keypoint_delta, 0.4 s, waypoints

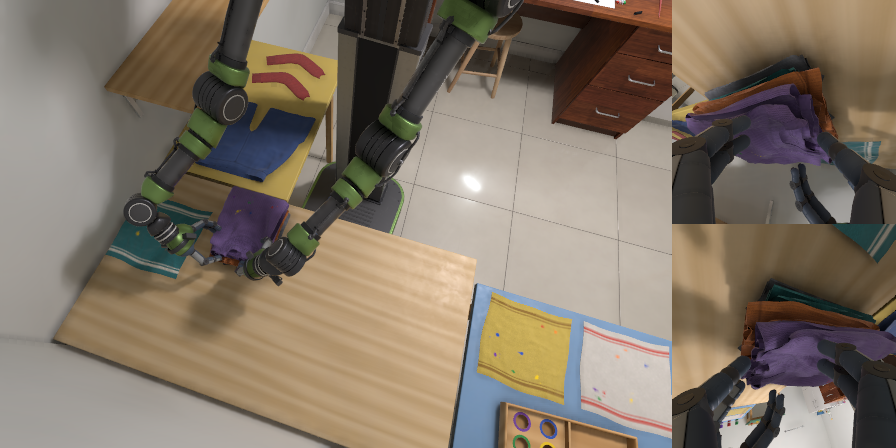R -351 975 364, 53 82 23, -18 -15 97, 72, tips 0 -45 145, 12 44 147, -12 44 147. L -232 975 331, -31 79 52, -74 13 -65, 73, tips 0 45 145, 12 -44 147, -12 -44 147. Base. Camera 1081, 1 91 40, 100 -1 0

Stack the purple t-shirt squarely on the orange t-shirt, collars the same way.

R500493494491501468490523479t500499500i500501500m500500500 L498492497489503465494524476t500501500i500500500m500500500 B500500500
